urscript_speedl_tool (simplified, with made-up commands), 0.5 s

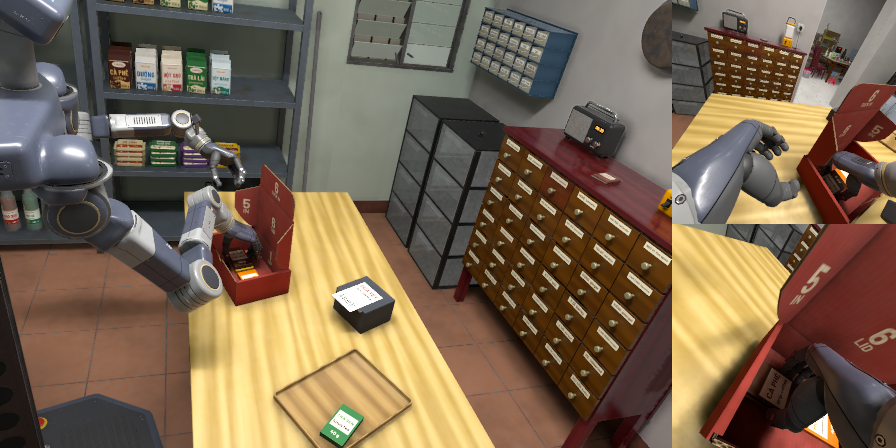R -155 876 1218, 0 100 0, 86 0 51, 51, tips 15 11 124, 21 77 125, 4 77 126, -12 76 122, -27 90 109. L -222 728 1385, 30 64 -71, -92 0 -39, 45, tips 15 -17 124, 21 -76 125, 4 -77 125, -13 -77 122, -27 -79 109. Base. Camera 1727, 8 51 86, 99 -15 0

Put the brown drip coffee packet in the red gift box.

right: speedl(in_tool([0.000, 0.000, 0.000, 0.00, 0.00, 0.00]), a=5)
right: rq_move(74)
right: set_thumb([0.000, -0.017, 0.000])
right: set_index([0.000, 0.024, 0.000])
right: set_middle([0.000, 0.025, 0.000])
right: set_ring([0.000, 0.025, 0.000])
right: set_little([0.000, 0.011, -0.004])
left: speedl(in_tool([0.000, 0.000, 0.000, 0.00, 0.00, 0.00]), a=5)
left: rq_move(136)
left: set_thumb([0.000, 0.000, 0.000])
left: set_index([0.000, 0.000, 0.000])
left: set_middle([0.000, 0.000, 0.000])
left: set_ring([0.000, 0.000, 0.000])
left: set_little([0.000, 0.000, 0.000])
set_base([0.000, 0.000, 0.000])
